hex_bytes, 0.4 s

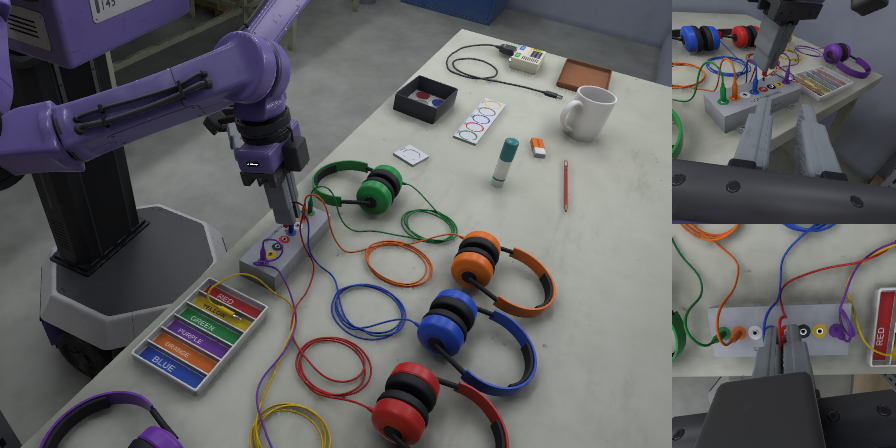R -24 491 578, 25 97 -9, -35 0 -94, 7. L -94 483 716, 26 14 -95, -96 0 -27, 24. Camera 1327, 6 66 75, 100 -9 0

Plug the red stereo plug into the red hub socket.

7E48058748247F080AFFF800800801800800800BE5
